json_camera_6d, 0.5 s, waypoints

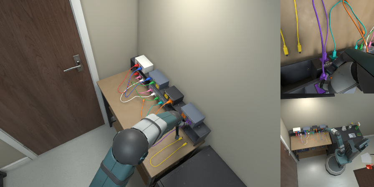R 268 179 931, 84 25 49, -49 -6 87, 1, tips 16 35 124, 17 58 126, 7 45 62. Base. Camera 977, 3 -65 -76
{"arm": {"position": [0.268, 0.179, 0.931], "rotation": [-0.252, 0.965, -0.072, -0.487, -0.062, 0.871], "gripper": 0.001, "thumb": [0.016, 0.035, 0.124], "index": [0.017, 0.058, 0.126], "middle": [0.007, 0.045, 0.062]}, "base": [0.000, 0.000, 0.000]}

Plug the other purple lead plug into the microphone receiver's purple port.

{"arm": {"position": [0.275, 0.176, 0.933], "rotation": [-0.250, 0.966, -0.069, -0.484, -0.063, 0.873], "gripper": 0.000, "thumb": [0.019, 0.061, 0.113], "index": [0.021, 0.030, 0.113], "middle": [0.007, 0.045, 0.063]}, "base": [0.000, 0.000, 0.000]}
